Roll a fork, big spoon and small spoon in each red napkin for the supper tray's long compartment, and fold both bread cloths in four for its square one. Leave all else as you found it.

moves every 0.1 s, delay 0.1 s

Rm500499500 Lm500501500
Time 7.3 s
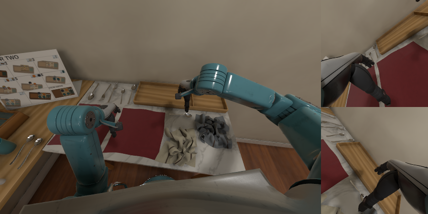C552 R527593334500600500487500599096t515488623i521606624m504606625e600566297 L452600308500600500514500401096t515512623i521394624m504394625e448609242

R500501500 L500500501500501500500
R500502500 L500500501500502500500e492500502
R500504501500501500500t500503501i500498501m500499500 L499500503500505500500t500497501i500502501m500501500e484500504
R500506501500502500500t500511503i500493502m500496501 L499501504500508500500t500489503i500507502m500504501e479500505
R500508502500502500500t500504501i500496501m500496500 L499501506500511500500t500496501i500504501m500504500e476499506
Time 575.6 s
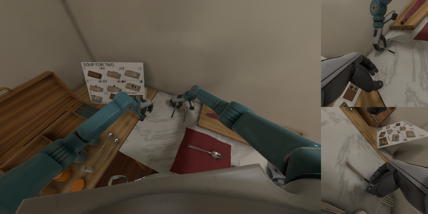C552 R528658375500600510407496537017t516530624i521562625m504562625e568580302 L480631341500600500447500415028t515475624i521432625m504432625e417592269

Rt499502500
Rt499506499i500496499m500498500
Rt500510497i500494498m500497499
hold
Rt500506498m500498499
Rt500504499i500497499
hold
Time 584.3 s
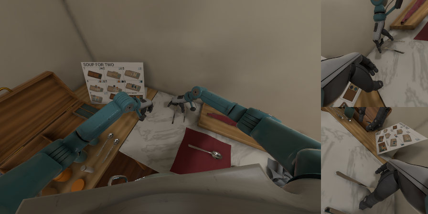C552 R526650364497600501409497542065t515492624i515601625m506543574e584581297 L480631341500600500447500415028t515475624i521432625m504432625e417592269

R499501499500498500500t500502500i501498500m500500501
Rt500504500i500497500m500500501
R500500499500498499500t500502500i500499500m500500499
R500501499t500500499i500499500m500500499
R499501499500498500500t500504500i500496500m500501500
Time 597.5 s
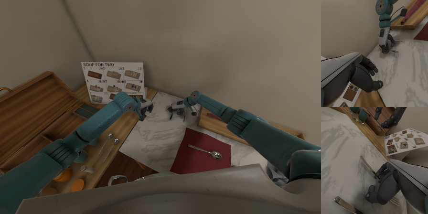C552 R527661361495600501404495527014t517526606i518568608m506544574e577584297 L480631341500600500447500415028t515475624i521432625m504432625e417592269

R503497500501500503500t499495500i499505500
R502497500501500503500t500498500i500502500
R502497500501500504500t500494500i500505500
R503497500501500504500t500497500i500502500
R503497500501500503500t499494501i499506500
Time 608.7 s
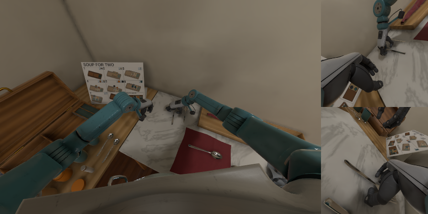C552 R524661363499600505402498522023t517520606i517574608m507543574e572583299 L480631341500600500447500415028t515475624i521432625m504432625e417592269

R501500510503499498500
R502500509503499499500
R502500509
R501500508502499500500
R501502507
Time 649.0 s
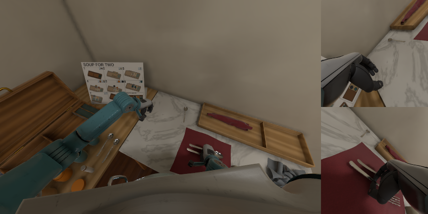C552 R560661289500600500542500591000t518536607i519554608m506545564e607593224 L480631341500600500447500415028t515475624i521432625m504432625e417592269

hold
hold
Rt501502499i500498499
R500500500502500499500t499500500i500499500
R500500500503500499500t500499500i500501500
R500500500504500498500
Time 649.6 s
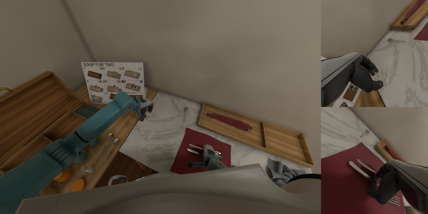C552 R560661289501600502542498591000t518535607i519555608m506545564e607593224 L480631341500600500447500415028t515475624i521432625m504432625e417592269

R500500500503500498500t500499500
R500500500503500499500t500501500
R500499500502500499500t500494501i499507500m500500501
R500497500t500493499i499510499m500499505
R500493500t500494499i499508499m500499507
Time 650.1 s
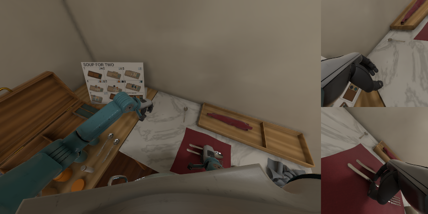C552 R560661289503600507542493590005t518532607i519559608m506544565e606593222 L480631341500600500447500415028t515475624i521432625m504432625e417592269

R500489500t500500499i499503500m500499507
R500487500499500501500m500500505e506496504
R500488500498500501500i500499500
R500490500t500501500i500499500
R500492500m500500501
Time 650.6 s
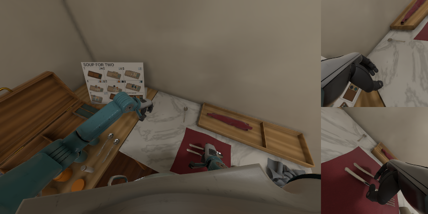C552 R560655289502600505542494590009t518530606i518564608m506543573e608592223 L480631341500600500447500415028t515475624i521432625m504432625e417592269

R500496500
hold
hold
R500499503499498500500
R499498506499496500500
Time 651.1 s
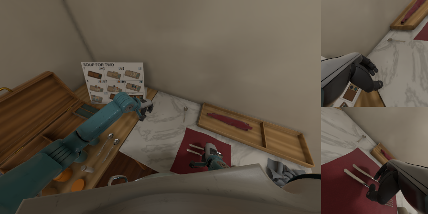C552 R560654289502600505542495591008t518530606i518564608m506543574e608592223 L480631341500600500447500415028t515475624i521432625m504432625e417592269

R499495513499492500500
R498493518499489501500
R497492523499486501500
R497491525498484501500
R497491526498483500500
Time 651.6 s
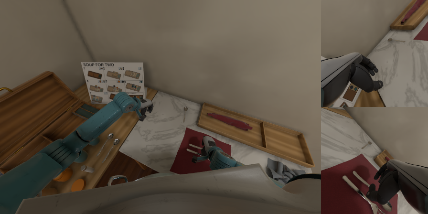C552 R559650298501600503524497597008t518530606i518564608m506543574e612590231 L480631341500600500447500415028t515475624i521432625m504432625e417592269

R496491526498483500500
R496492526498483501500
R496494526499483501500
R495497524500483501500
R494499523500484500500
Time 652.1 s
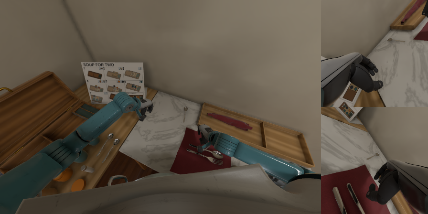C552 R557647311500600500493500600008t518530606i518564608m506543574e618585245 L480631341500600500447500415028t515475624i521432625m504432625e417592269

R494500523500484500500
R494501523500483501500
R494501523500483501500
R494501523500483500500
R494501523500483500500
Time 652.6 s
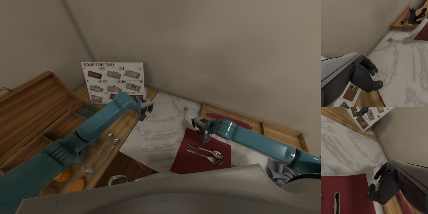C552 R553647324500600500463500593008t518530606i518564608m506543574e619582256 L480631341500600500447500415028t515475624i521432625m504432625e417592269

R494501523500483500500
R494501523500483501500
R493501523500483501500
R493501523500483500500
R494501523500483500500
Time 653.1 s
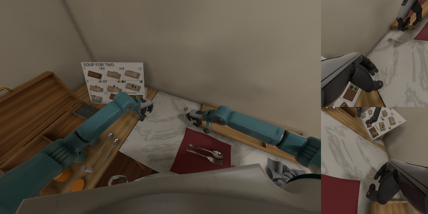C552 R550648336500600500436500577008t518530606i518564608m506543574e616579269 L480631341500600500447500415028t515475624i521432625m504432625e417592269

R495501523500483500500
R494501522500483500500
R494501522500483500500
R494501522500484500500
R494502521500485500500
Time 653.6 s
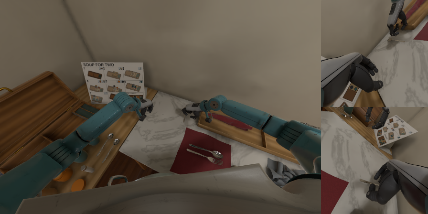C552 R547648348500600500416500554008t518530606i518564608m506543574e609577282 L480631341500600500447500415028t515475624i521432625m504432625e417592269

R495504519500486500500
R497506517501488500500
R498507516501490500500
R498508514500491500500
R499509513500492500500
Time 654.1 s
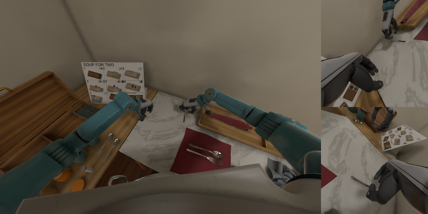C552 R544651357500600500406500533008t518530606i518564608m506543574e597579291 L480631341500600500447500415028t515475624i521432625m504432625e417592269

R500508512500493500500
R499506510500494500500
R499504506500496500500
R499503504501497499500
R500502502
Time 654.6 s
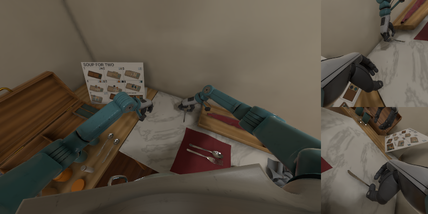C552 R544654362499600499403500523008t518530606i518564608m506543574e586580297 L480631341500600500447500415028t515475624i521432625m504432625e417592269

hold
hold
hold
R500502498
R500503496
R499505493
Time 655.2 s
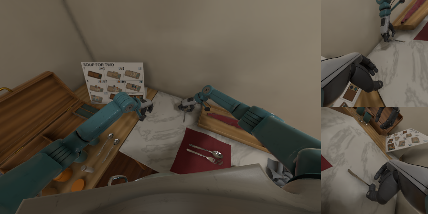C552 R544655362500600500403500522008t518530606i518564608m506543574e586580297 L480631341500600500447500415028t515475624i521432625m504432625e417592269

R499507490
R499508489500499500500
R499508489
R499507491
R499507492e503501498
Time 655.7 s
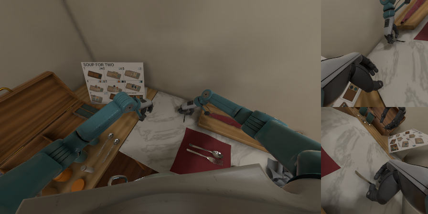C552 R543659357500600500402500522008t518530606i518564608m506543574e588582294 L480631341500600500447500415028t515475624i521432625m504432625e417592269

R499506495500499500500
R499505498
R499506498
R499505499
R500504499
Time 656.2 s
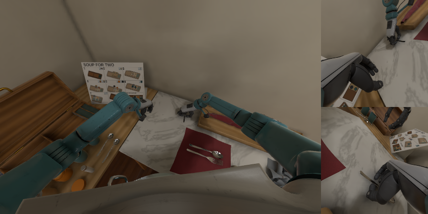C552 R543663355500600500402500521008t518530606i518564608m506543574e588584293 L480631341500600500447500415028t515475624i521432625m504432625e417592269

R500503499
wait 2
Rt500502500i500497500
Rt500504500i501495500
Rt500504500
Rt500503500i501496501
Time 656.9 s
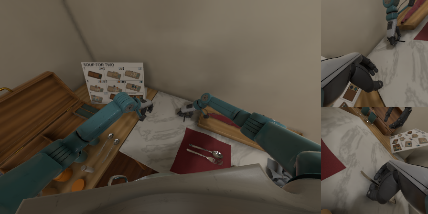C552 R543663355500600500402500521004t518533606i518560607m506543574e588584293 L480631341500600500447500415028t515475624i521432625m504432625e417592269

Rt500502500i500496501
Rt500502500i500496501
Rt500502500i500495500
Rt500503500i501495500
Rt500499499i500499499
